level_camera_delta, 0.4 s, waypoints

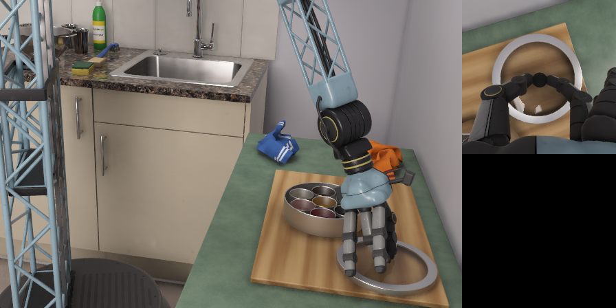R 353 592 992, 38 88 -28, -52 -5 -85, 22, tips 0 -23 174, 30 125 157, 0 23 175, -30 125 156. Camera 642, 2 37 93, 100 -5 0

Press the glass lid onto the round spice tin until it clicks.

R490430521500500500485t500521491i500501499m500469487r500500500
